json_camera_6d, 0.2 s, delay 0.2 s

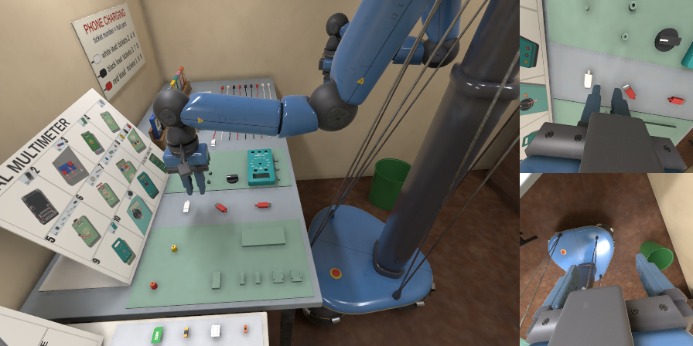R 271 -330 1000, 4 76 65, 36 -62 70, 94. L -165 39 652, 4 75 65, 100 -7 2, 21. Base. Camera 509, -4 -76 -65
{"right": {"position": [0.271, -0.330, 1.000], "rotation": [-0.932, -0.206, 0.299, 0.360, -0.620, 0.697], "gripper": 0.094}, "left": {"position": [-0.165, 0.039, 0.652], "rotation": [-0.059, -0.652, 0.756, 0.997, -0.071, 0.016], "gripper": 0.021}, "base": [0.000, 0.000, 0.000]}

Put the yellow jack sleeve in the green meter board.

{"right": {"position": [0.271, -0.330, 1.000], "rotation": [-0.932, -0.206, 0.299, 0.360, -0.621, 0.696], "gripper": 0.094}, "left": {"position": [-0.191, 0.110, 0.575], "rotation": [-0.330, -0.602, 0.727, 0.943, -0.241, 0.229], "gripper": 0.021}, "base": [0.000, 0.000, 0.000]}
